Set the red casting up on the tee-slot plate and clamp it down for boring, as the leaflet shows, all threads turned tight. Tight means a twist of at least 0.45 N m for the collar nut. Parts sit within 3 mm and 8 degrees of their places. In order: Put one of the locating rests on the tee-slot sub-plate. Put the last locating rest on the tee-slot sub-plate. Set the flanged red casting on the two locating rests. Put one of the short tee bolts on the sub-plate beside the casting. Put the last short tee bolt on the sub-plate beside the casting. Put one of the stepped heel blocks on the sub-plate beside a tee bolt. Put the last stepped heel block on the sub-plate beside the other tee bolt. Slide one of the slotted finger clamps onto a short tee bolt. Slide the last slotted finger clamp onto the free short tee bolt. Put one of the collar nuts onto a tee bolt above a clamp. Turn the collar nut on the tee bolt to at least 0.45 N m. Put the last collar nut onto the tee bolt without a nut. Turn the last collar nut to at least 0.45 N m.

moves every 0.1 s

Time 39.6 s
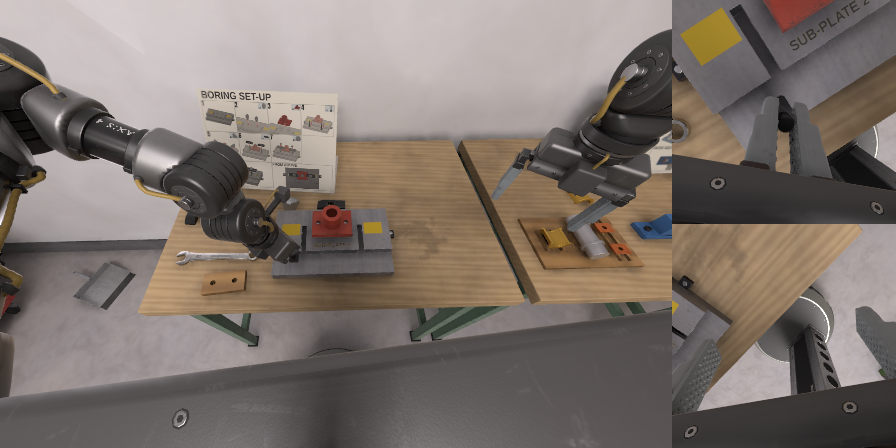C556 R586584315500600500584500445110e637500283 L478630321525593527573500432011e408537320

L555506501
L554506501
L554507502
L553508502e555507502
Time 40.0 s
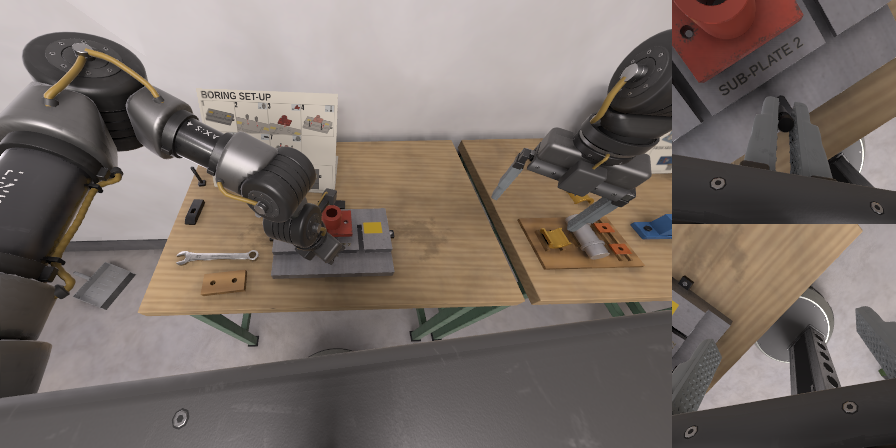C556 R586584315500600500584500445110e637500283 L501633322525593527573500432011e433540324

L551509501e552508499
L542507502e542506497
L532506502e529508497
L517503502
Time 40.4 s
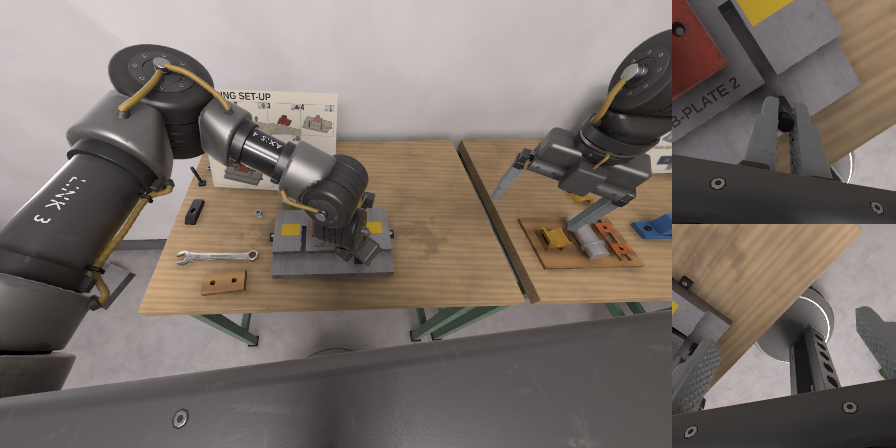C556 R585584315500600500584500445110e637500283 L518636323525593527573500432011e450543324

L505501500
hold
hold
hold
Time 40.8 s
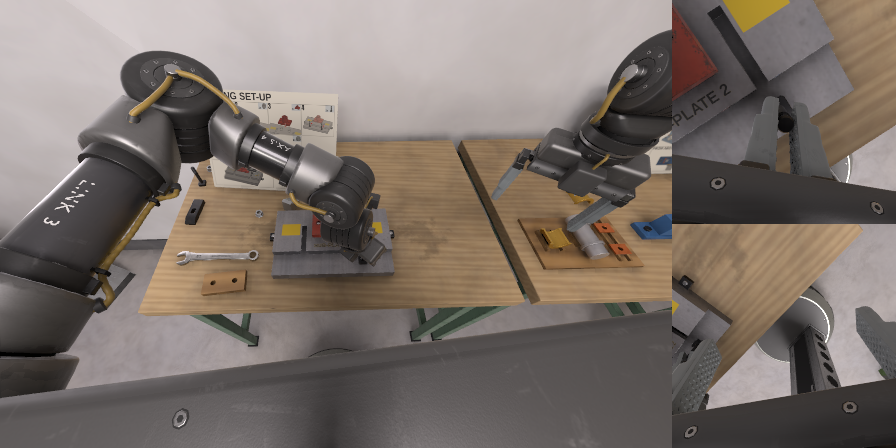C556 R586584315500600500584500445110e637500283 L520637323526593527573500432011e452544323

L499505501
L499510503
L498509507
L498504510
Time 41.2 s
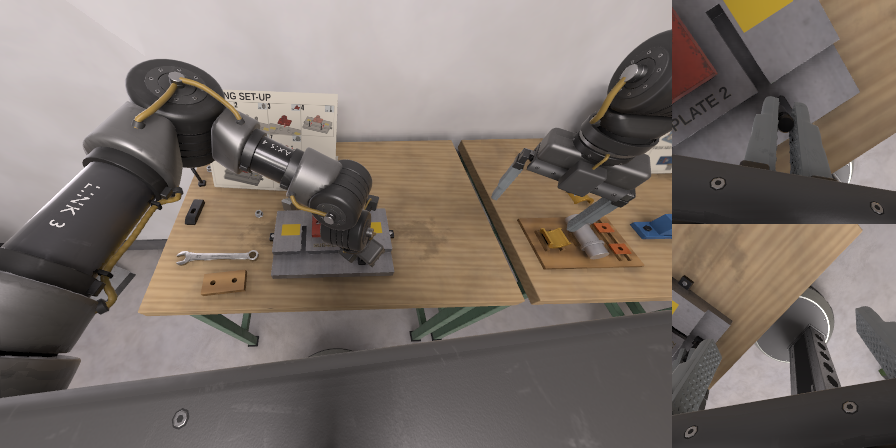C556 R586584315500600500584500445110e637500283 L520640324525593528573500432011e451547324

L499501512
L500500513
L500500517
L499500522
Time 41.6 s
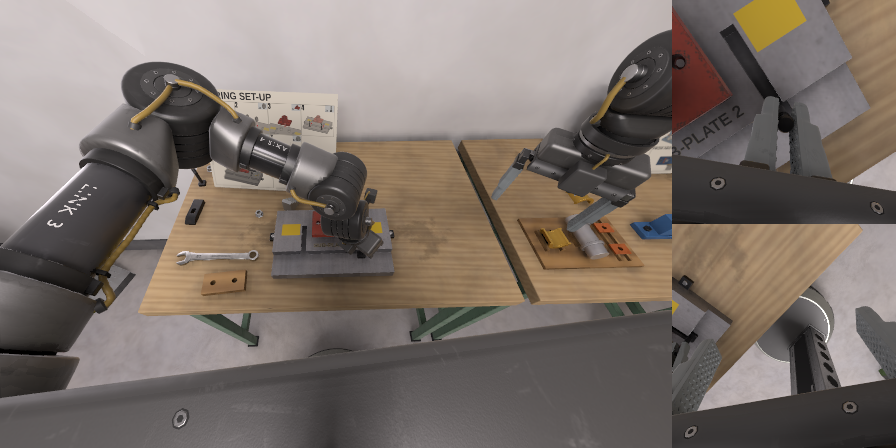C556 R586584315500600500584500445110e637500283 L520640330525593527573500432011e449547324

L498500526
L498500529
L498500530
L498500528
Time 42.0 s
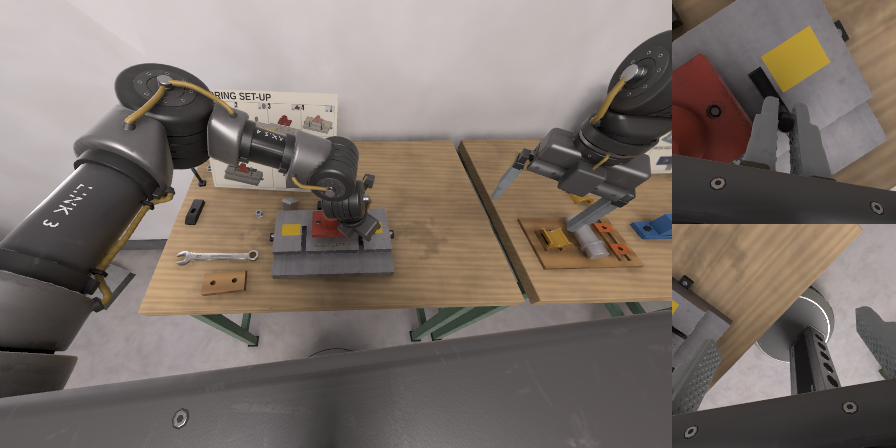C556 R586584315500600500584500445110e637500283 L519640341526593527573500432011e447548324

L499500521
L499500514
L499500507
hold
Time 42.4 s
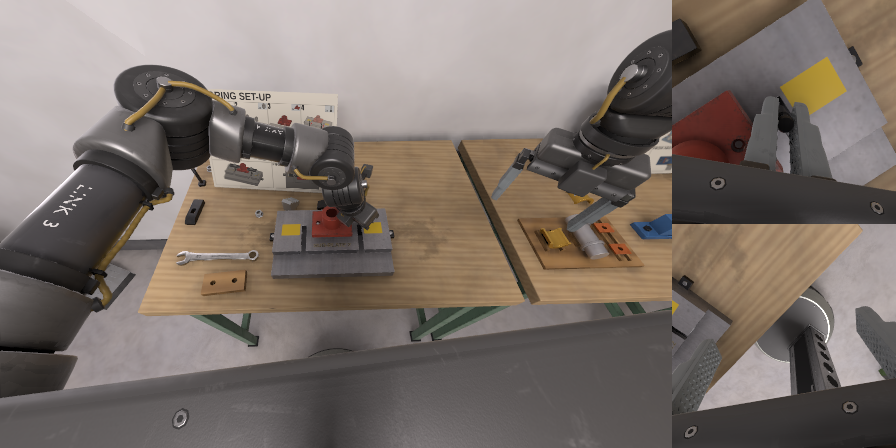C556 R586584315500600500584500445110e637500283 L519640348526593527573500432011e446548324

hold
L499500500500500501500
hold
hold
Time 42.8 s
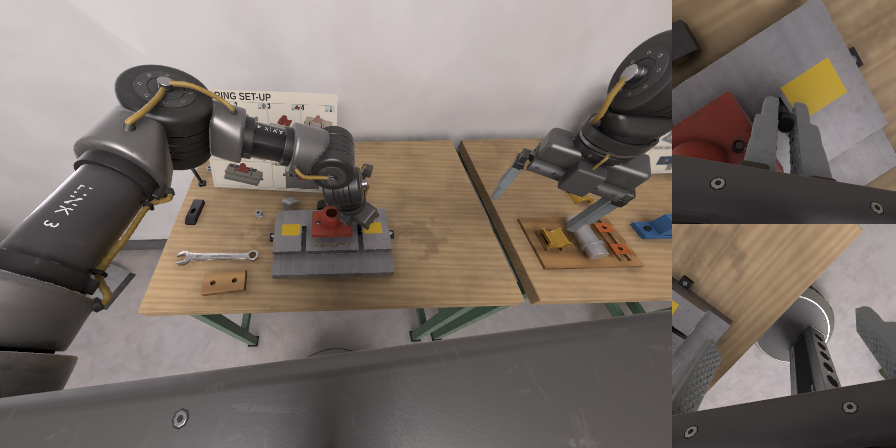C556 R586584315500600500584500445110e637500283 L519640348525593527573500432011e446548324

L499500500500500500512
hold
hold
hold
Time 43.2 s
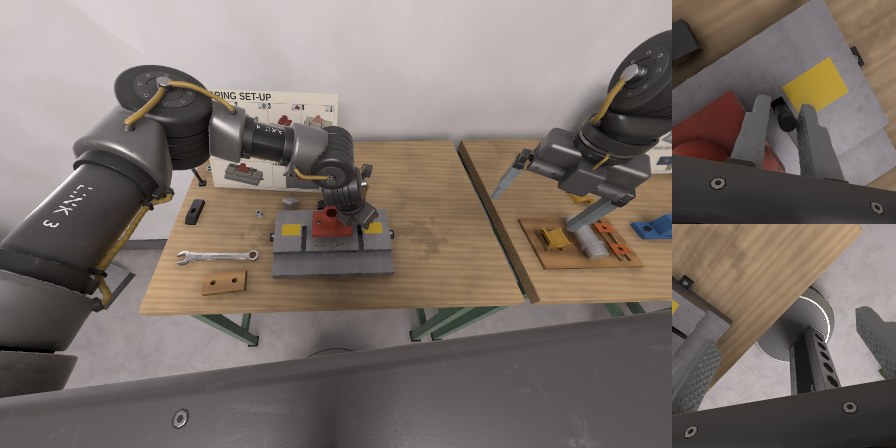C556 R586584315500600500584500445110e637500283 L519640348525593527573500432023e446548324

hold
hold
hold
L500484500
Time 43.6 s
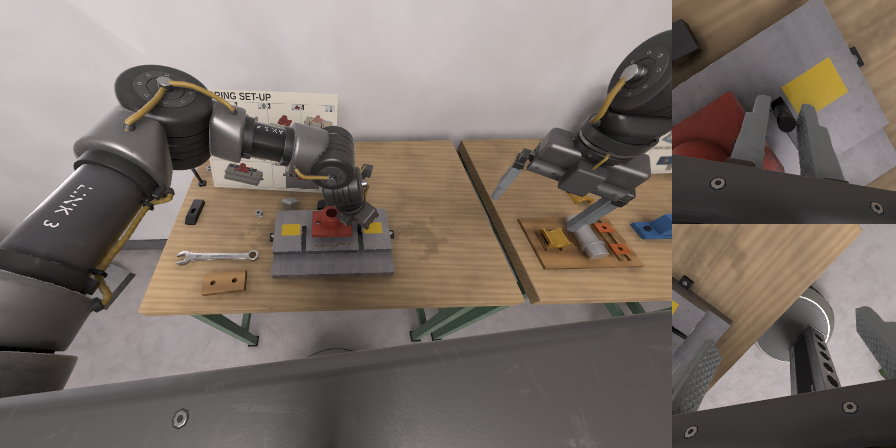C556 R586584315500600500584500445110e637500283 L519640348525593527573500432023e446548324

L500469500e500474499
L500457500
L500457499
L500463499
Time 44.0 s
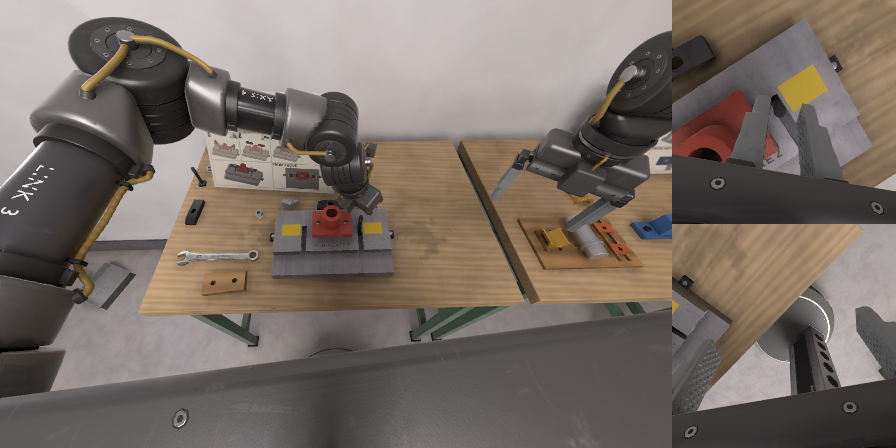C556 R586584315500600500584500445110e637500283 L519624348525593527573500432023e445537324

L499472500
L499485500
L500495500
hold
hold
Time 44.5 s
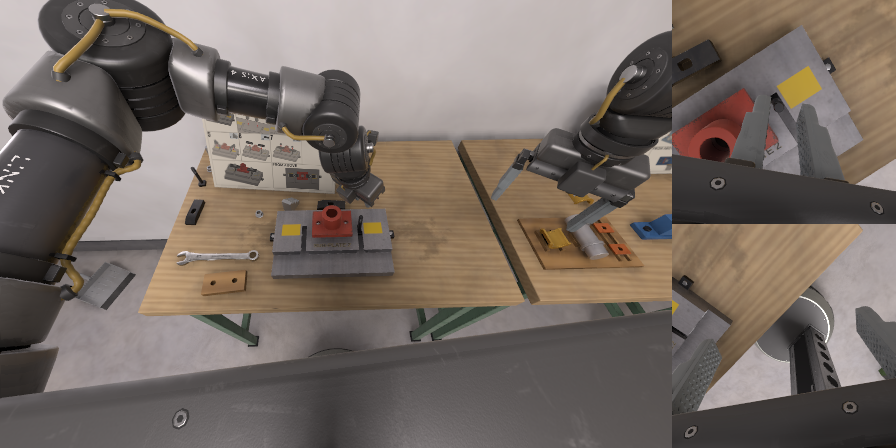C556 R586584315500600500584500445110e637500283 L519618348525593527573500432023e444531323

hold
B504500503
B517500510
B532501520
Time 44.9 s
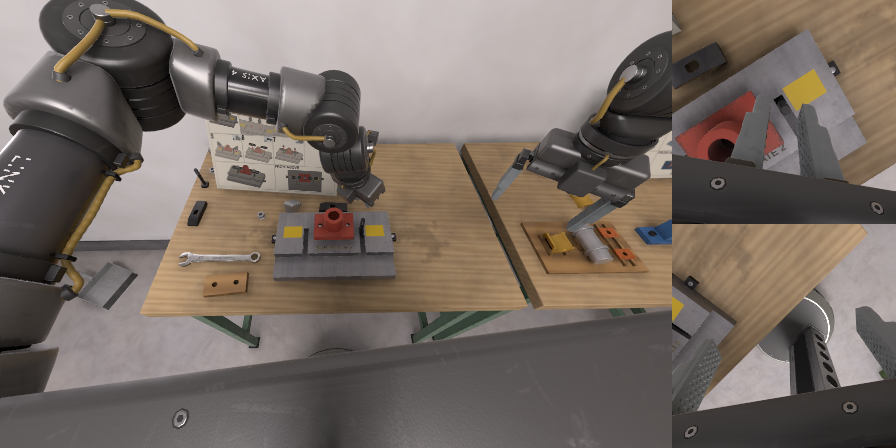C555 R585584315500600501584501445110e637500283 L519617349525593528573501432023e445532324

B543501528
B546501529
R497501505 B540501525
B527501517
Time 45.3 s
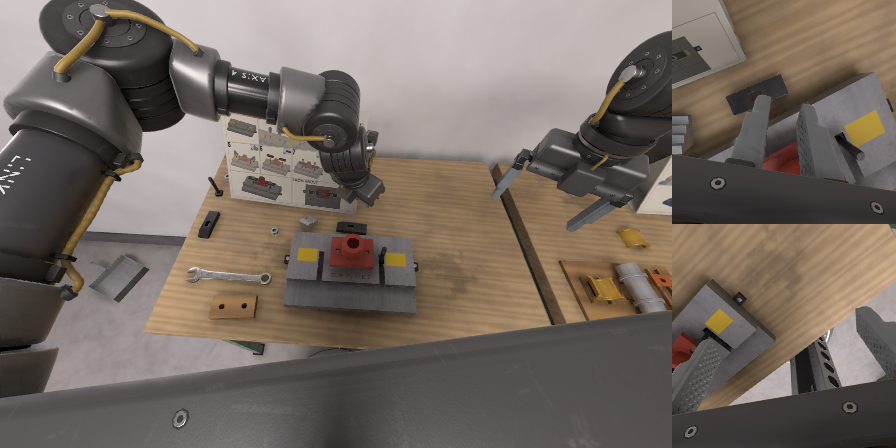C556 R585585314500600499584500445110e638500277 L519619347525593526573499432023e446531318

R501497491
hold
hold
hold
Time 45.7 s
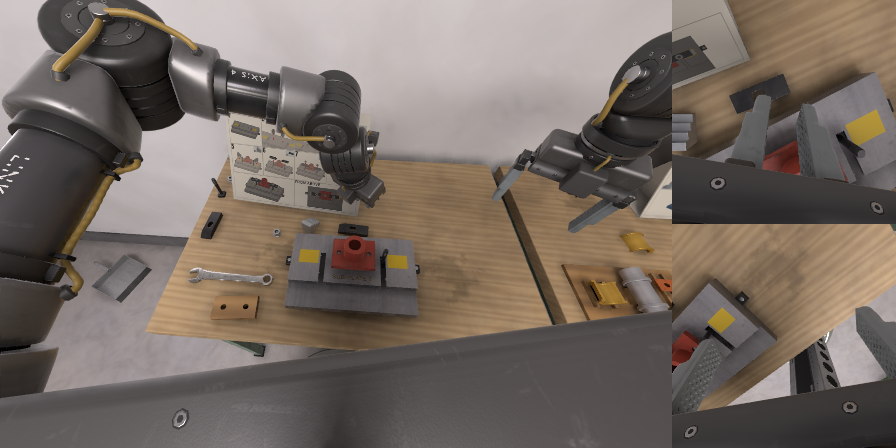C555 R585584315500600501584501445110e637500285 L519617348525593528573500432023e444531325

hold
hold
hold
hold
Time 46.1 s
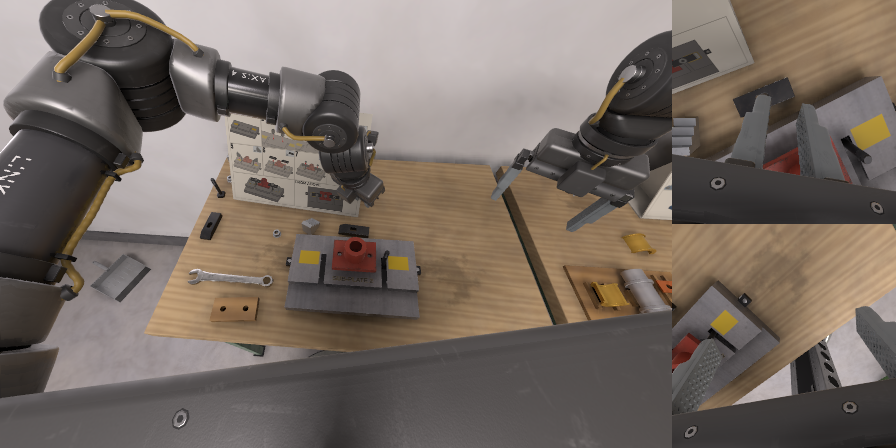C556 R586585314500600500584500445110e638500281 L519619347525593527573499432023e445531321

hold
hold
L481497505499495500513
L462497514498491501500
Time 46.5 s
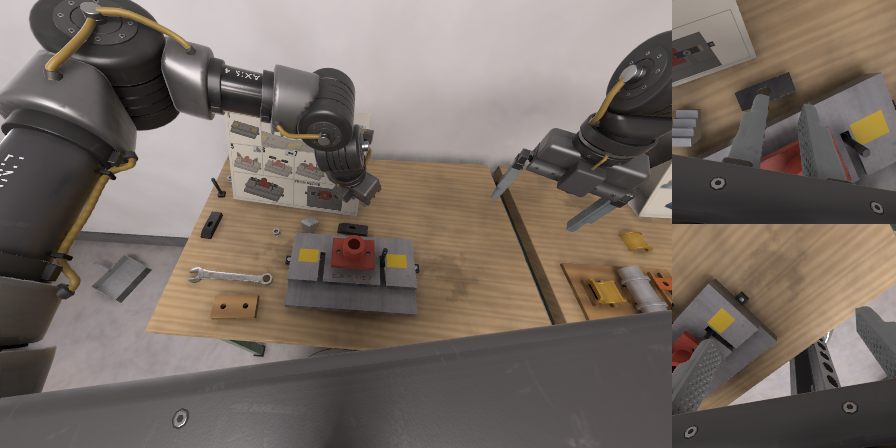C556 R585584315500600500584500445110e637500284 L514617349524593528576500435033e442531323

L448496517497488501500
L444497513497486501500
L442498511498485501500
L444501511499486501500
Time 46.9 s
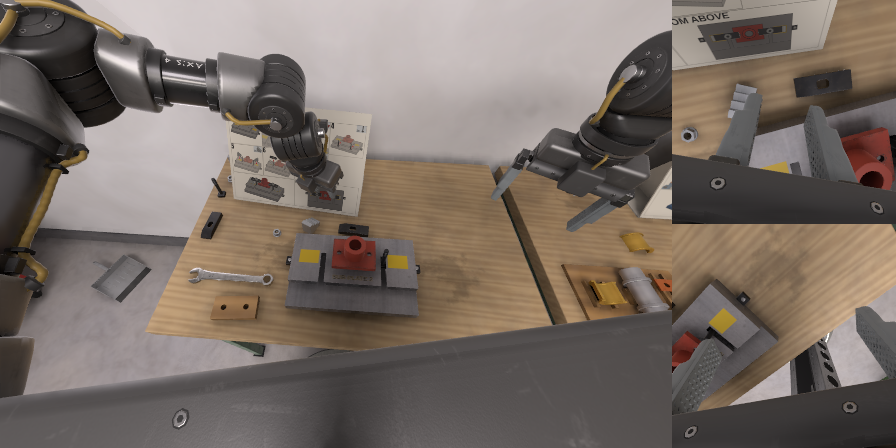C556 R586584315500600500584500445110e637500284 L492616355517594529587499451036e426530323

L444503513498486501500e460498493
L444505515498486501500
L443506515499485501500
L444506514499485501500
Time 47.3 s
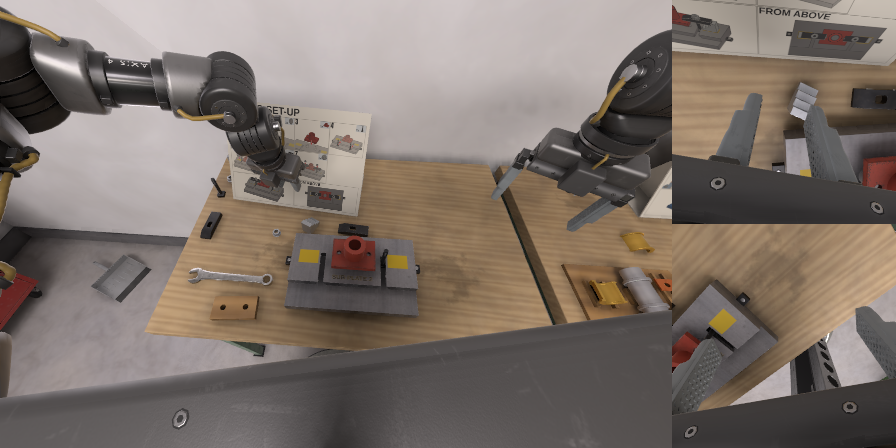C556 R586584315500600500584500445110e637500283 L469618360511595530596499470036e410530319

L444507513499486501500
L444508514500486501500
L445509515500486501500
L445509517500486501500e474505489
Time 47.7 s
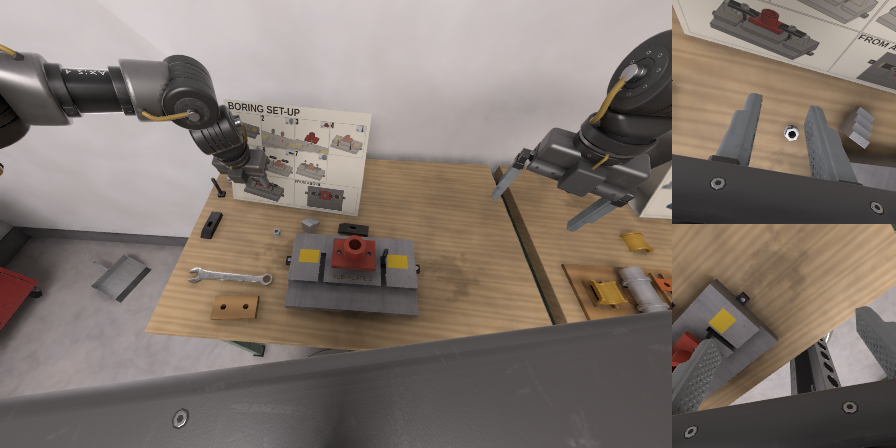C556 R586584315500600500584500445110e637500283 L446622366503595530600500490036e397533315

L445511518501485500500e478504490
L446512518501485500500e480508491
L448513519501486501500
L448514521501486501500
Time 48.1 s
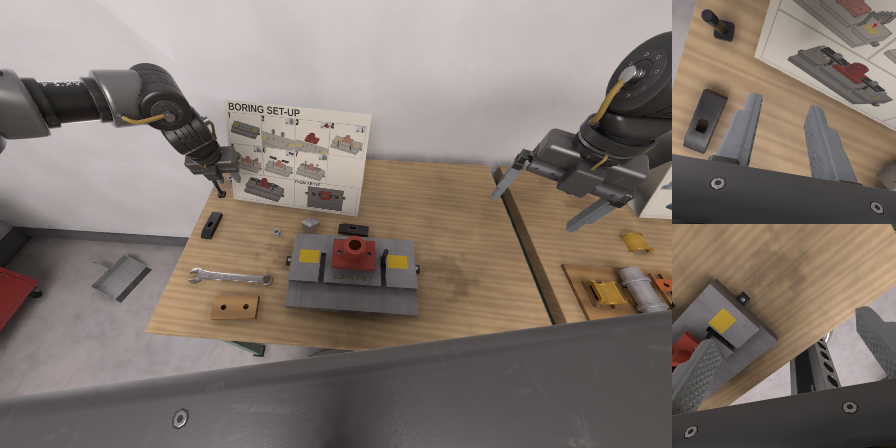C556 R586584315500600500584500445110e637500284 L423627374497595531599500511036e389537311

L450516524502486501500
L453516525502486501500
L463515523502488500500
L474512519502491500500
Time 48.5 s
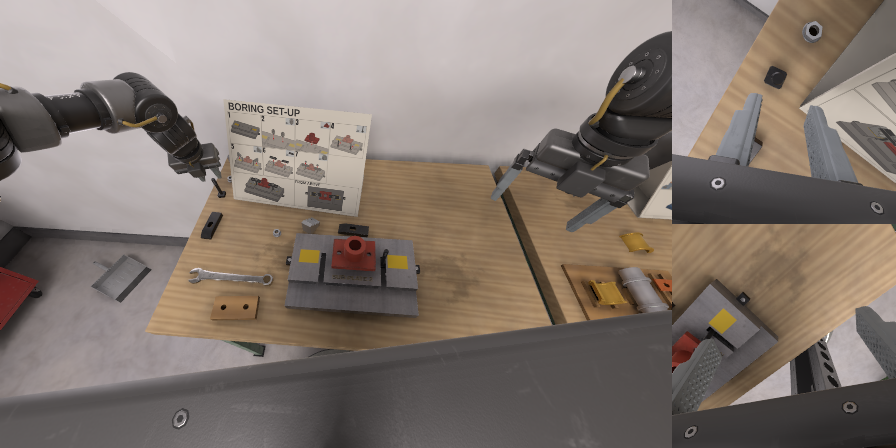C556 R586584315500600500584500445110e637500283 L406634383491594532596500529036e387543311

L487507512502495501500
hold
L500500501
L500499500500500500500
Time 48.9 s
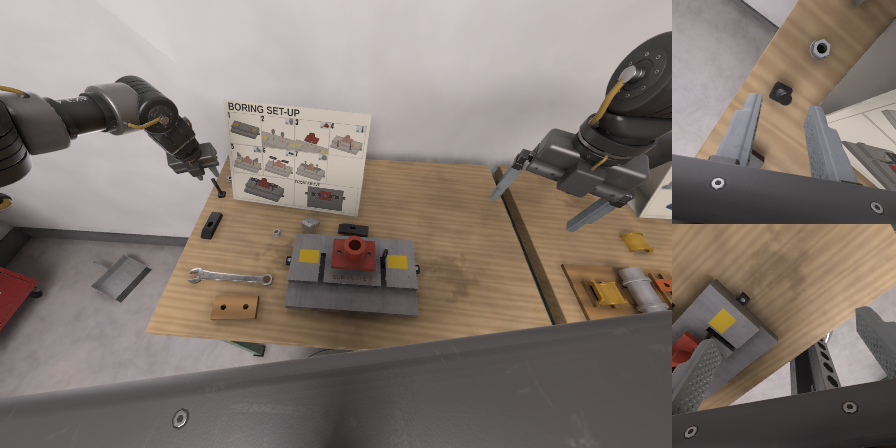C556 R585584315500600500584500445110e637500283 L403635386489594533595500532036e388545312

hold
hold
L500510503
L500519506500499500500
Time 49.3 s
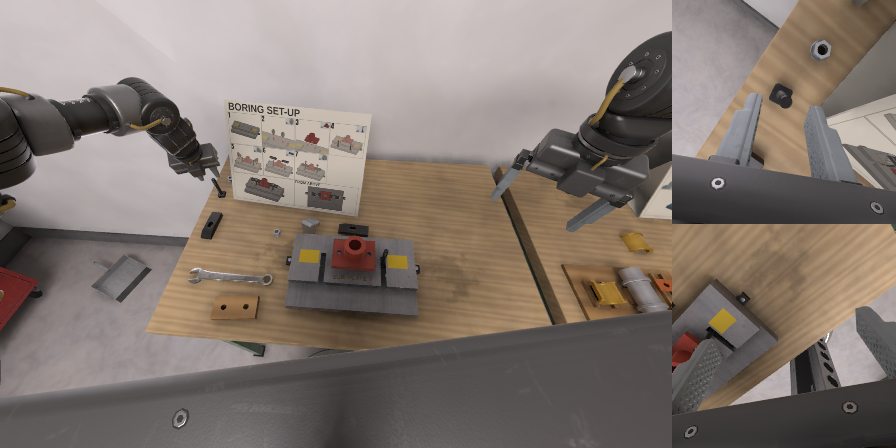C556 R586584315500600500584500445110e637500284 L403637387489594532595500532036e389546312

L500523506
L500519505
L499517503
L499515503
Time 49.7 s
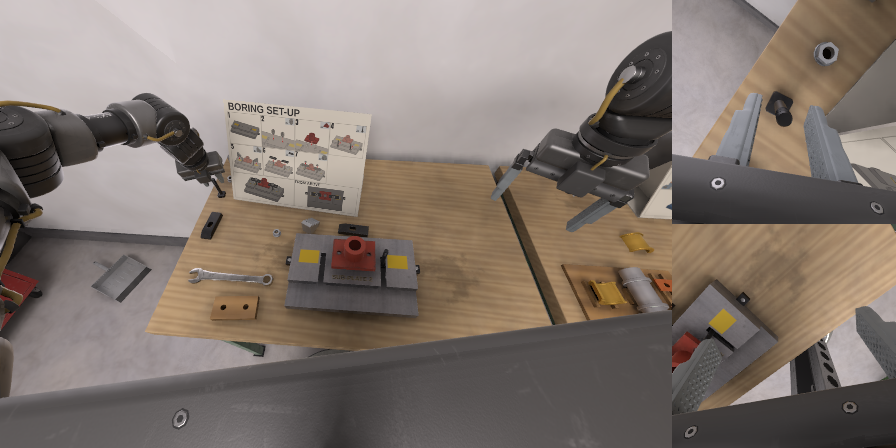C556 R586584315500600500584500445110e637500283 L403645388489594532595500533036e392552314

L499510501
hold
hold
L500499500500500500464
hold
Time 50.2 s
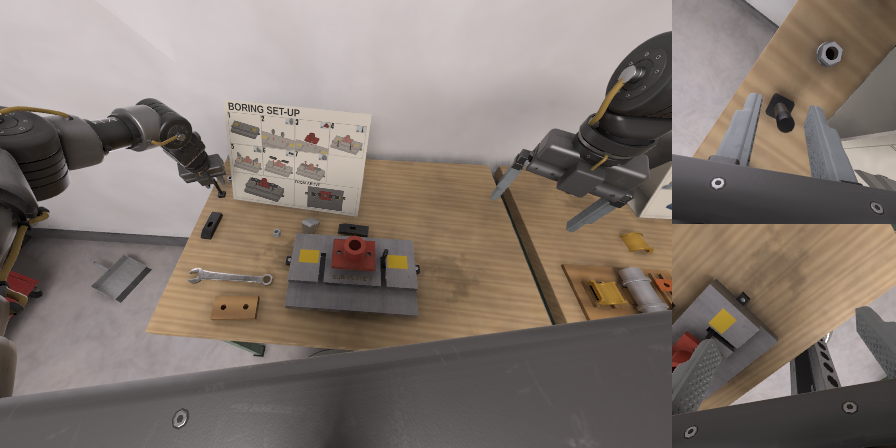C556 R585584315500600500584500445110e637500283 L403647389489594532595500533036e393554314

hold
L500500500
hold
hold
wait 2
